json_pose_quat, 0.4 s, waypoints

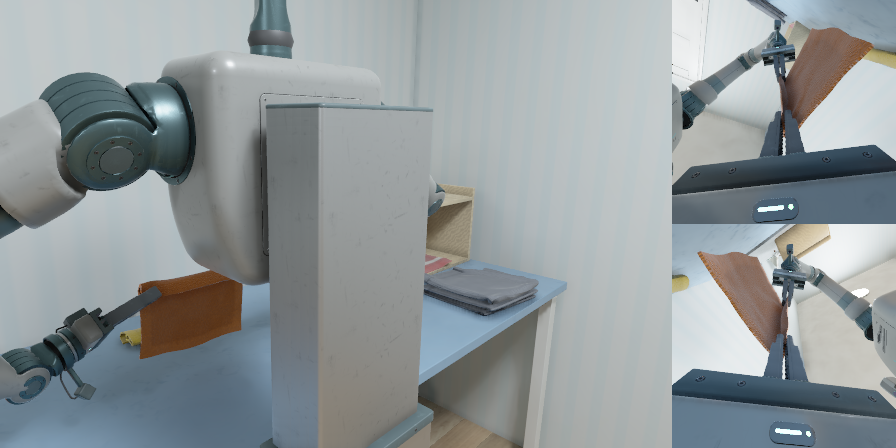R 382 -147 209, 18 95 24, -81 0 59, 5. L 383 62 209, 17 -95 25, 81 0 -58, 5. Base. Camera -522 437 563, 69 -69 -22, -71 -71 1
{"right": {"position": [0.382, -0.147, 0.209], "rotation": [0.414, -0.221, 0.573, 0.671], "gripper": 0.005}, "left": {"position": [0.383, 0.062, 0.209], "rotation": [0.415, 0.224, 0.572, -0.671], "gripper": 0.005}, "base": [0.000, 0.000, 0.000]}

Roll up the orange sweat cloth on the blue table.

{"right": {"position": [0.387, -0.152, 0.208], "rotation": [0.482, -0.304, 0.518, 0.638], "gripper": 0.004}, "left": {"position": [0.387, 0.058, 0.208], "rotation": [0.483, 0.306, 0.516, -0.639]}}
